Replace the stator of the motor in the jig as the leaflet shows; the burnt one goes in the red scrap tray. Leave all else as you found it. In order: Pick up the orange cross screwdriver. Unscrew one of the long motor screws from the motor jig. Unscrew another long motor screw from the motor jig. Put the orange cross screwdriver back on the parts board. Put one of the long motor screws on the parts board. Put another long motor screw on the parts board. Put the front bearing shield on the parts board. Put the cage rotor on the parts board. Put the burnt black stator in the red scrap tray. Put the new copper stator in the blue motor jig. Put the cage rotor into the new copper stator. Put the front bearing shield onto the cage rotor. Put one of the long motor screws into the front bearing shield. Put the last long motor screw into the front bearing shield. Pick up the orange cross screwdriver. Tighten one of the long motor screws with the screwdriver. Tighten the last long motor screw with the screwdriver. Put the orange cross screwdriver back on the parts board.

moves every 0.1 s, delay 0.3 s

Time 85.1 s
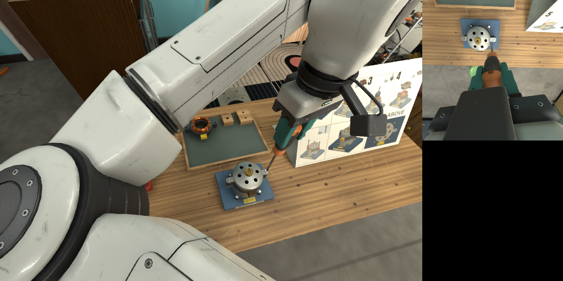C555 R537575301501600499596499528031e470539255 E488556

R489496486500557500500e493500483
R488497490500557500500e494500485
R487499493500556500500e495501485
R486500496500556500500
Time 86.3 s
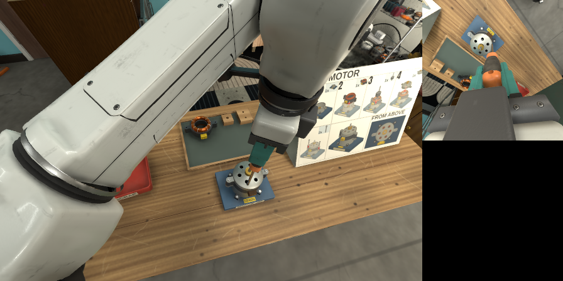C555 R521574294499600500453500412031e464539239 E488556

R488506509501543501500e499500496
R492507506501530501500e498496495
R495509504500518500500e499496497
R498510502500509500500e499500497
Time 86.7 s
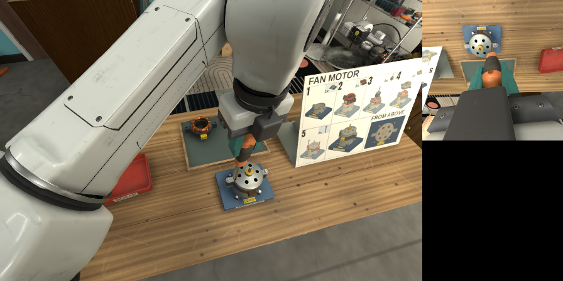C555 R515578298500600501405501470031e464541236 E488556

R500509501
hold
R500503500
hold
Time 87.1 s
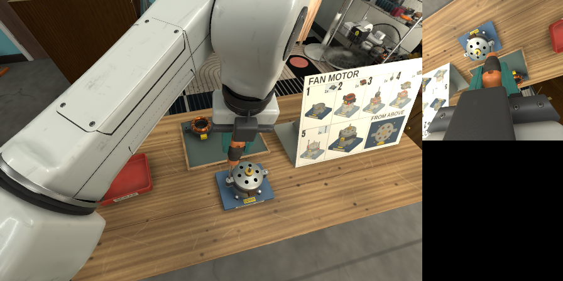C555 R512582300500600502400500502031e463540235 E488556

hold
R500503500500477500500
R499502500500455500500e499497499
R499502500500445500500
R499501499500444500500e500500500
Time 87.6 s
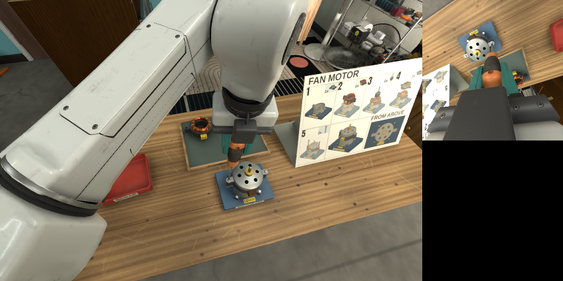C555 R512582300500600502400500502031e463540235 E488556

R499501499500444500500
R499501498500444500500e500504499
R500501498500444500500
R500501498500444500500e500497500
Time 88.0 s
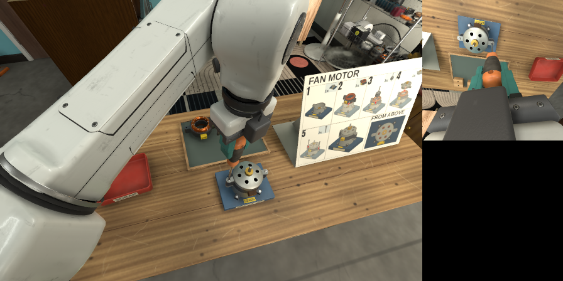C555 R511582300499600501430500429031e463540235 E488556

R501501499500444500500e499494500
R501501499500444500500
R501501499500445500500
R501501499500444500500e500506499
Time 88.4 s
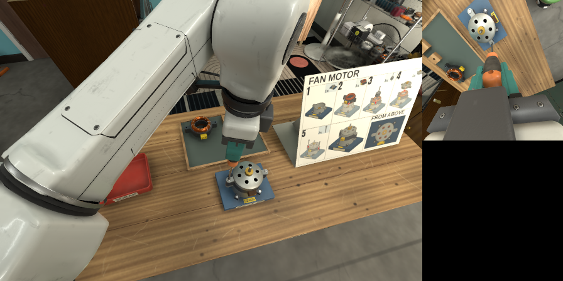C555 R511582300498600500492500400031e463540235 E488556

R502501499500444500500e499497499
R502501499500444500500
R502501500501444500500e499501498
R502501500501444499500
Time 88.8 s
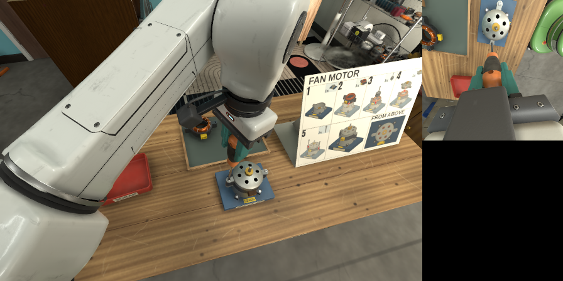C555 R511582299499600499573500432031e463540236 E488556

R502501501500444499500
R502501501500444499500e500499499
R502501501501445500500e499495498
R502501501501445500500
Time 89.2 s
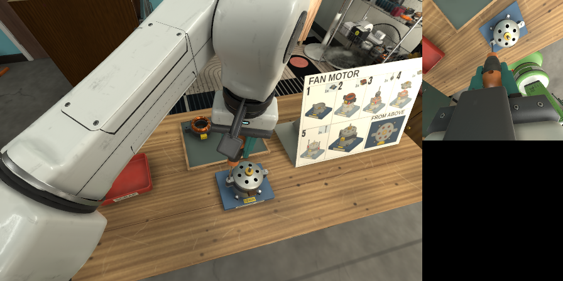C555 R512582299500600498600500496031e463540235 E488556

R501501502501444500500e501504500
R501501502501444500500
R501501501501444500500e499501497
R500501502501444500500e499494498
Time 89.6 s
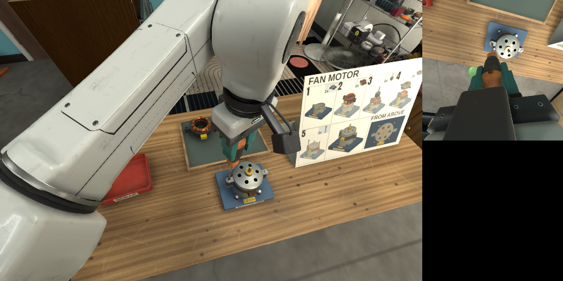C555 R513582299501600498573500568031e463540236 E488556

R500501502501444500500
R500500502501448500500
R500497501501467500500
R500495500501491500500e502504502
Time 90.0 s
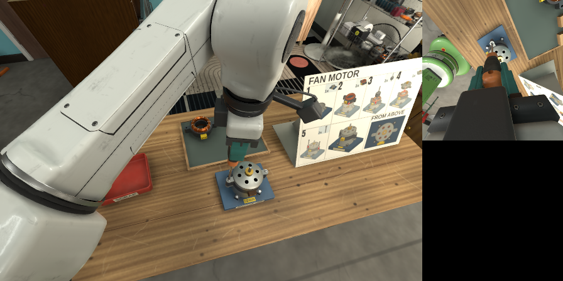C555 R513582300502600500501500600031e463539235 E488556

R500495500501521500500e501502501
R501497499500545500500e500499501
R500499498500557500500
R500500498500559500500
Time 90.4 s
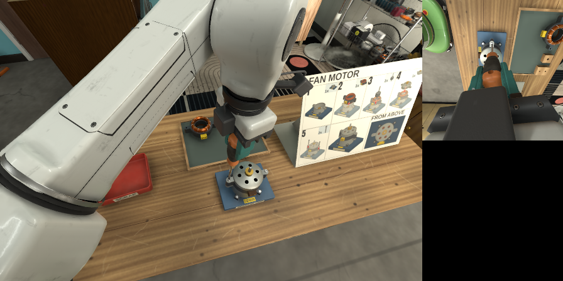C555 R513581300502600501458500591031e463541235 E488556

R500500498500559500500e499496499
R500499499500559500500
R499499499500559501500e500502501
R499499499500559501500
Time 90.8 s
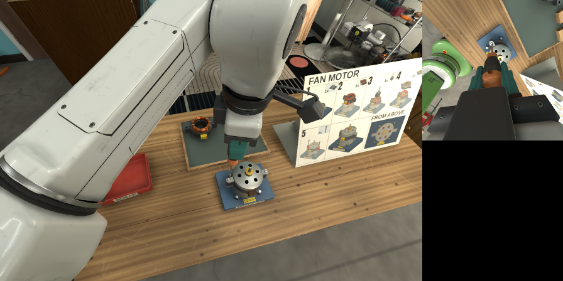C555 R513581300502600500526499596031e463541235 E488556

R499500499500559500500
R498499499500559500500e500497500
R498500499500559500500
R499499500500559501500
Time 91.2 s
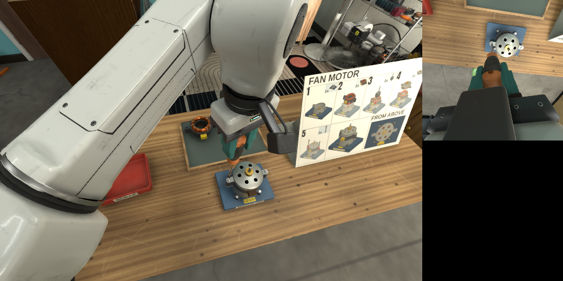C555 R512581299501600499594500534031e463541236 E488556

R499500501500559501500
R499499501500560500500
R499499501500560500500
R499499501500559500500
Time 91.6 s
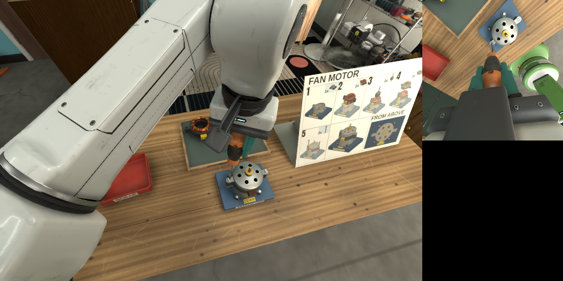C555 R512581299500600499592500461031e463540236 E488556

R500500501500559500500
R500500501500559500500
R500500502501559500500
R500499502501559500500
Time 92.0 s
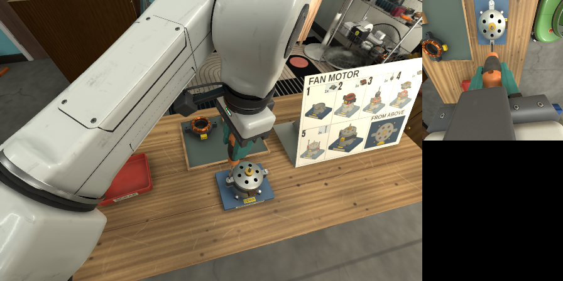C555 R511581299499600499530500405031e463540236 E488556

R501499501500559500500
R502500501500556500500
R501503500500536500500
R500506500
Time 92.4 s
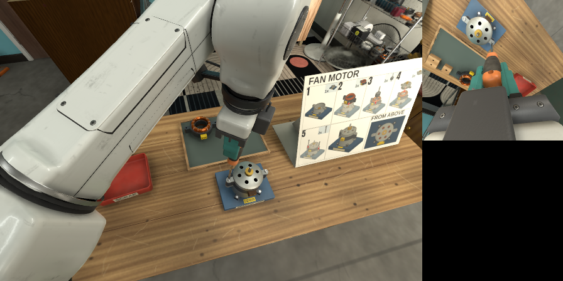C555 R511581300499600501439500421031e463540235 E488556

R500504500500502500500
hold
hold
R500502500
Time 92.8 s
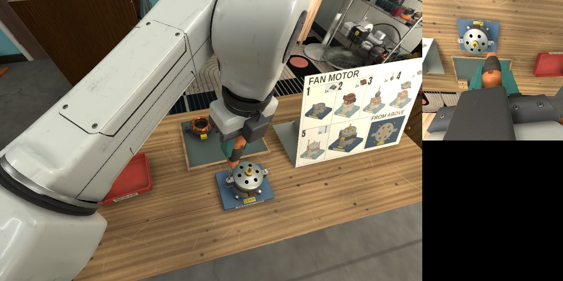C555 R512582300499600501412500453031e463541235 E488556

R500502500500496500500
R500502500500476500500e500501500
R500502499500454500500e499497499
R500502498500443500500e498496497
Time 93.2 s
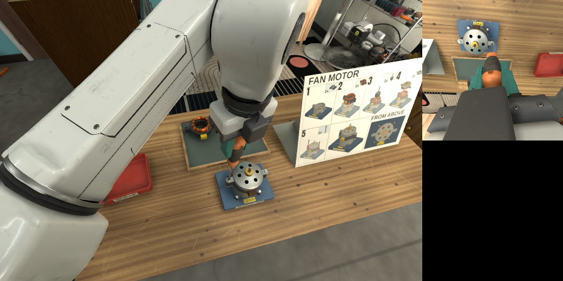C555 R512582300499600501412500453031e463541235 E488556

R500502498500440500500
R500502499500440500500e500504500
R500502499500440499500
R501502499500440499500e500503499
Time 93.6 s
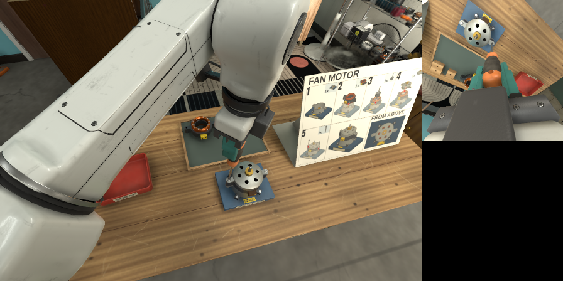C555 R511582300498600501467500406031e463540235 E488556

R501502499500440500500e499497499
R502502499500440500500
R502502499501439500500e501504500
R502502499501439500500
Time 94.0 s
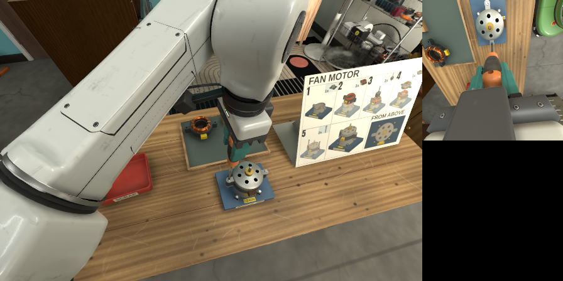C555 R511582299498600499549500413031e463539236 E488556

R502502500501440499500e500500498
R502502500500440499500e499497498
R502502501500440499500
R502502501501440500500e501505500
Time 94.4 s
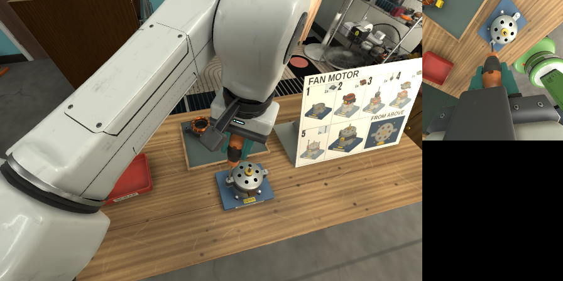C555 R512582299499600498596500471031e463541236 E488556

R502502501501440500500
R501502501501439499500e499498496
R501502502501439499500
R501502502500440500500e499500498
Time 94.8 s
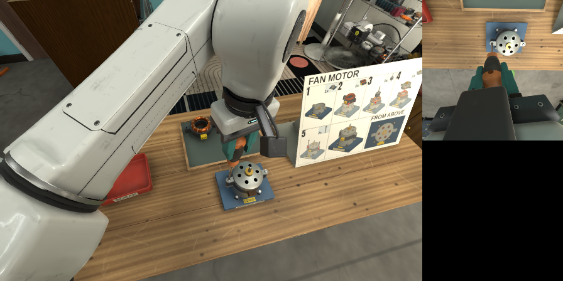C555 R513582299500600498585501552031e463540236 E488556

R501502502500440500500
R500502502501440500500
R500501502501444500500e501505500
R500499501501463500500
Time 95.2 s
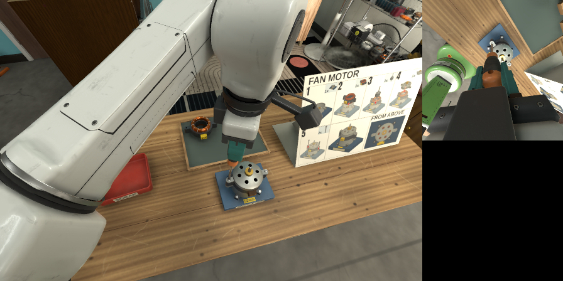C555 R513582300502600499505500600031e463540235 E488556

R500496500501489500500
R500495500501520500500
R500497499500545500500e500494501
R500499498500557500500
